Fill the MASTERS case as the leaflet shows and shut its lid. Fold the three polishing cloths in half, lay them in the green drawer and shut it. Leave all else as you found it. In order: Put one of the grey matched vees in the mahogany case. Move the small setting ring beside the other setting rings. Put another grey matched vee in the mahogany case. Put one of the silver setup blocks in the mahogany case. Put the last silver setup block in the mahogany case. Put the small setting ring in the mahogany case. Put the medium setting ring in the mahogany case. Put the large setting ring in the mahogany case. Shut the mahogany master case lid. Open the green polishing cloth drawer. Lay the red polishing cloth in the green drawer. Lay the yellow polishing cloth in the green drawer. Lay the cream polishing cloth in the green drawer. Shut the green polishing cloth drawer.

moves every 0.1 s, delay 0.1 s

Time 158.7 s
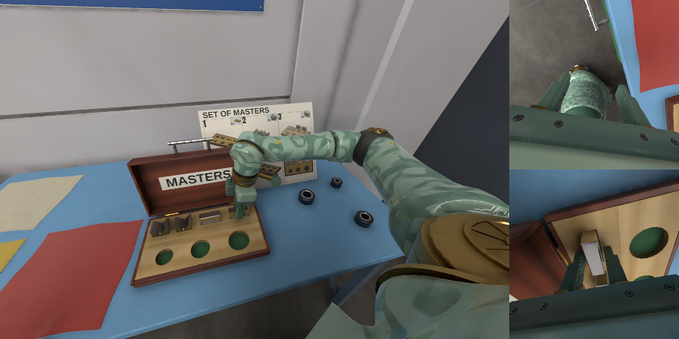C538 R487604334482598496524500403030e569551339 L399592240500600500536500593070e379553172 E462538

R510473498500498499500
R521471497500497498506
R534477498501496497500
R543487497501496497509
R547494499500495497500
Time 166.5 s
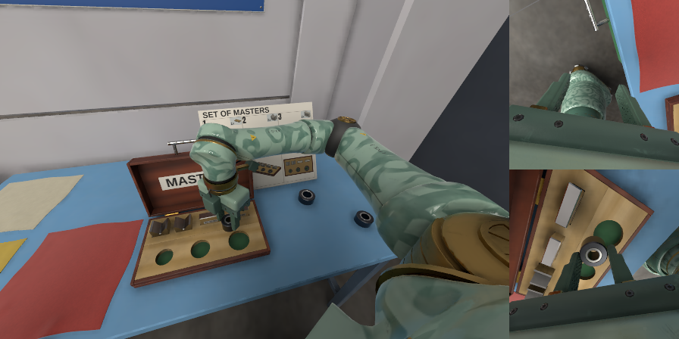C538 R478593315500600500584500445039e545547341 L399592240500600500536500593070e379553172 E462538

R456504482500498501500
R455505483
R455506484
R456508486e458507484
R458509487e461508482
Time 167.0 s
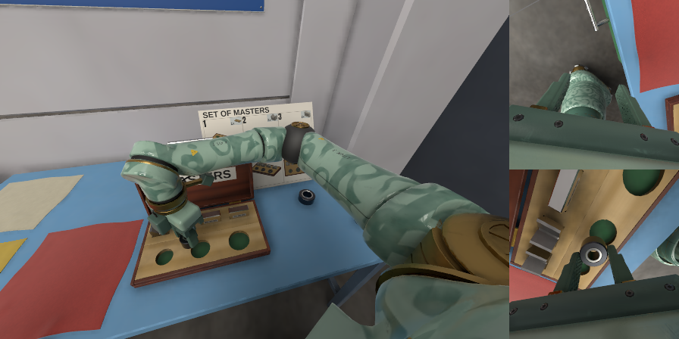C538 R456596306500600499585499447039e524548337 L399592240500600500536500593070e379553172 E462538

R466507490e469505484
R477505493
R488502497
hold
R500499501500499500500
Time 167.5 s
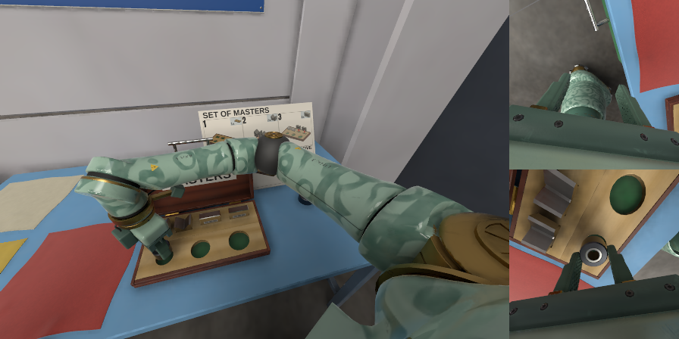C538 R443600302500600499585500447039e510550330 L399592241500600500536500593070e379553172 E462538

R501499500
hold
hold
R501501499
R501503498
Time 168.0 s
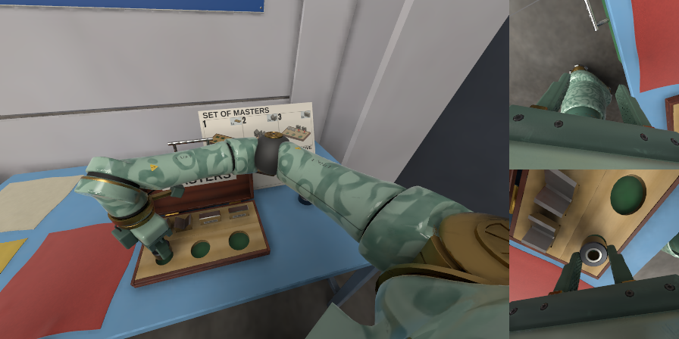C538 R443600302500600499585500448039e510550330 L399592241500600500536500593070e379553172 E462538

R501503497
R500503497
R500504498
R501504500
R501503500
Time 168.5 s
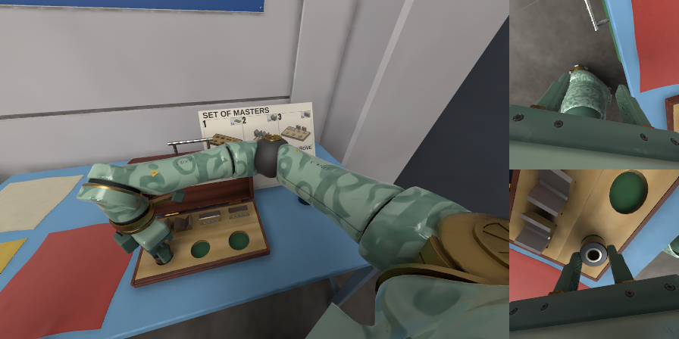C538 R443603301500600499585500448039e509552330 L399592241500600500536500593070e379553172 E462538

R500502500
R500502499
R501503499
R501503500
R501502500
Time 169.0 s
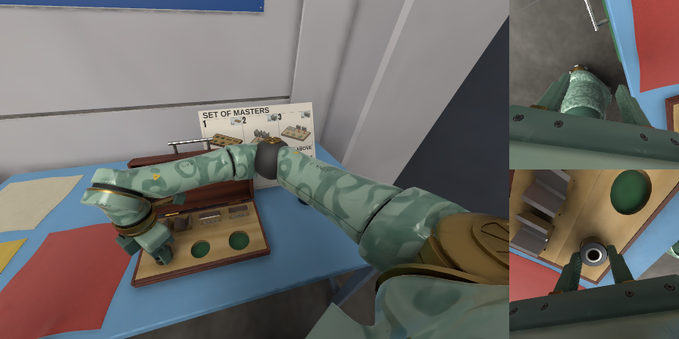C538 R443605301500600499585500448039e510553330 L399592241500600500536500593070e379553172 E462538

R501502500
R501503500
R501503500
R501503500
R501503500
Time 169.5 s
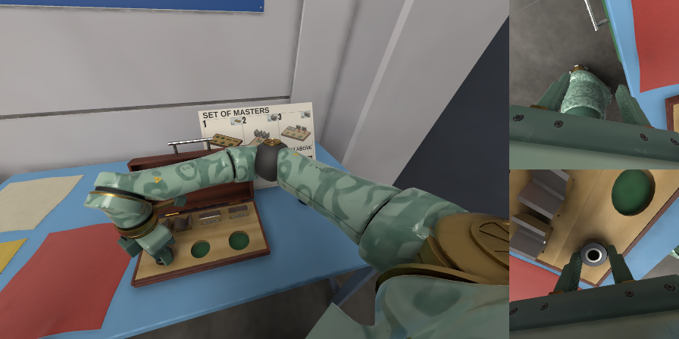C538 R443607301500600499585500448039e510554329 L399592241500600500536500593070e379553172 E462538

R501504500
R501506500
R501499500
hold
hold
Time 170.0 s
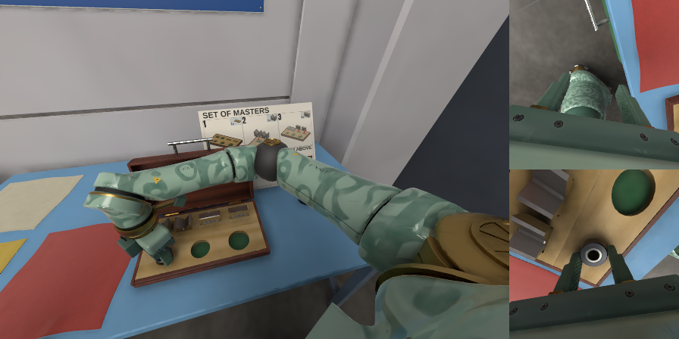C538 R443607301500600499585500448039e510554329 L399592241500600500536500593070e379553172 E462538

hold
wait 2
R501500500500500500511
hold
hold
R501499499
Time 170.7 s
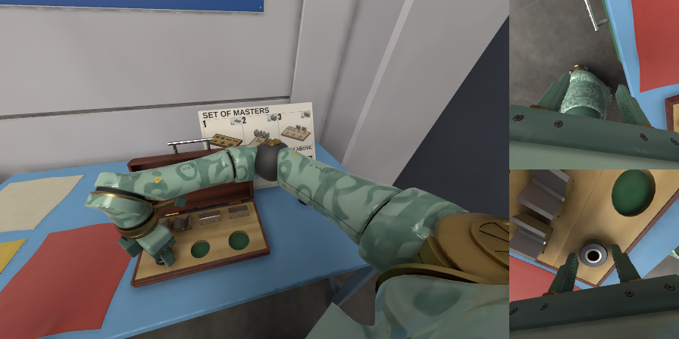C538 R443607302500600499585500448050e510554329 L399592241500600500536500593070e379553172 E462538

R501496499
R500486500
R504477502500501500500
R515474506500503500500
R528478512500504500503
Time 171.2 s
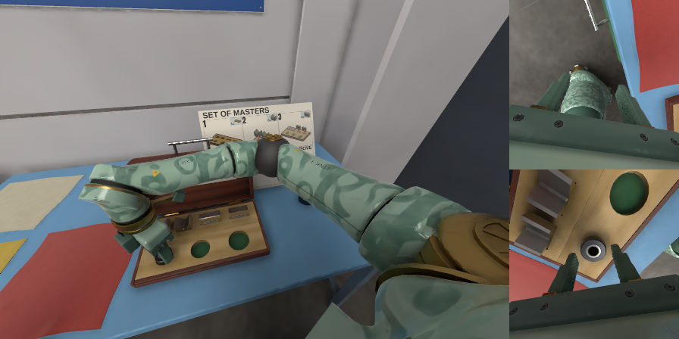C538 R443601302500600499585500447050e510551330 L399592241500600500536500593070e379553172 E462538

R537486517500503499500
R542492519500503499500
R545496519e545501515
R546497519500502500500
R545498519500503499500
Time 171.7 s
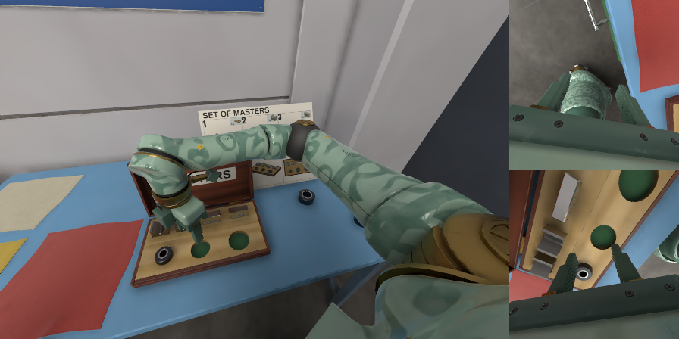C538 R463594311499600500582500442053e530547339 L399592241500600500536500593070e379553172 E462538

R545498519
R545499518500502499500
R546499518500502500500
R547499517500503499503
R546499516500503499500
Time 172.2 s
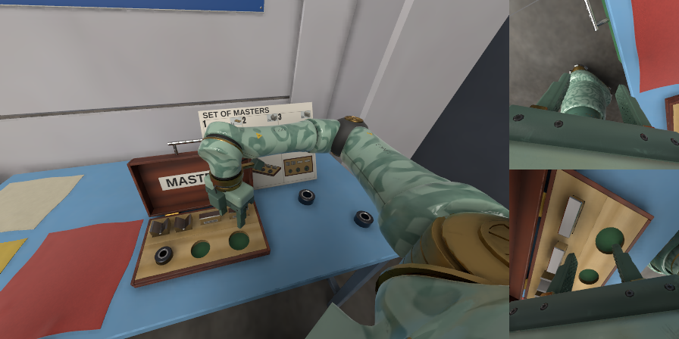C538 R490593322499600500579501439053e562545341 L399592241500600500536500593070e379553172 E462538

R546500515500504499500
R547500515500505499500
R546500516500506499500
R546500516500506499503
R546500515500506500500
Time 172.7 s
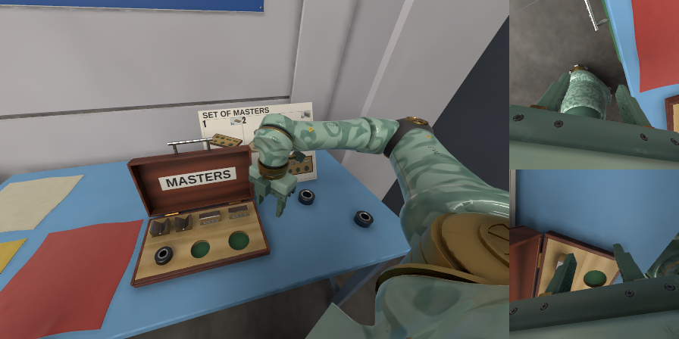C538 R512593330500600500574500432056e585544333 L399592241500600500536500593070e379553172 E462538

R546501513500506500500
R546501511500506499500
R548500508500507499500
R548500503500507499500
R548501498500506499503
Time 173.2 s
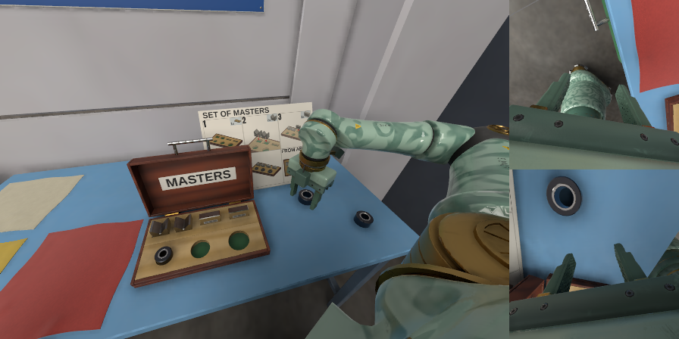C538 R538594336500600500565500424059e608541316 L399592241500600500536500593070e379553172 E462538

R547502495501506499500
R547503493501507500500
R548504492500507500500
R548505492499507499500e517495455
R547506493500506499500e513497456
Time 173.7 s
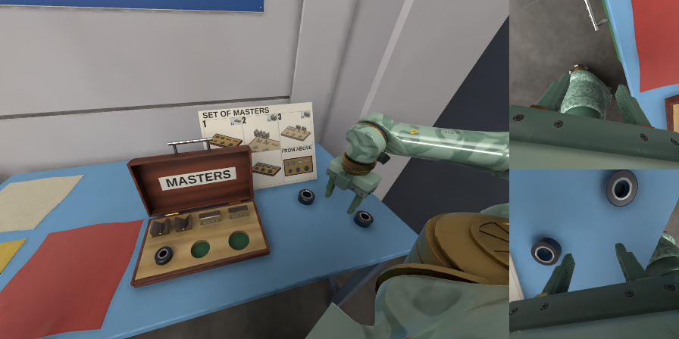C538 R564596334499600500555501417062e623536291 L399592241500600500536500593070e379553172 E462538

R543506493500506500500e509496460
R534505494500505500500e505496471
R523503496500503499500e502497483
R511501499
hold
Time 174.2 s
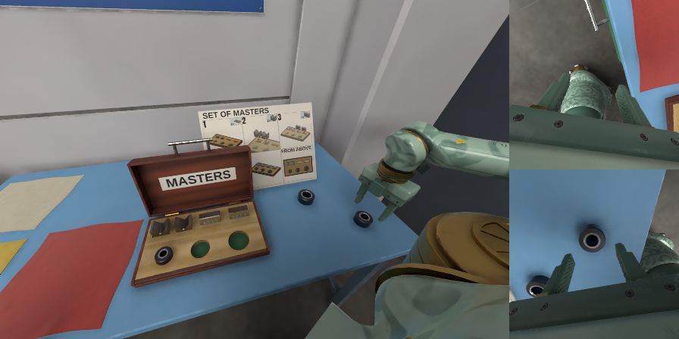C538 R584599331500600500547500412062e627535273 L399592241500600500536500593070e379553172 E462538

hold
hold
R499504500
R498509502500500500497
R498514502
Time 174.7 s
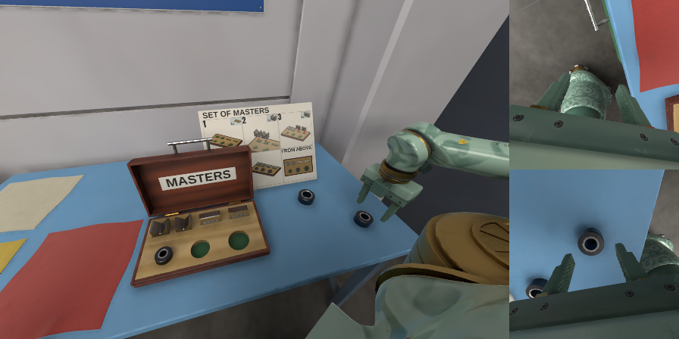C538 R585600331500600500547500412062e627535274 L399592241500600500536500593070e379553172 E462538

R498517502
R499519501
R500518500500500501483
R500511500e500506501
R500507500500500500490
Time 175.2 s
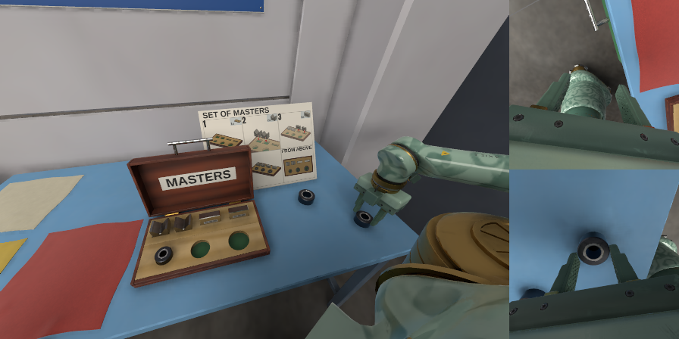C538 R584608332500600500547500412045e627536276 L399592241500600500536500593070e379553172 E462538

R500508500499500500490
R500508501500500500488
hold
hold
hold
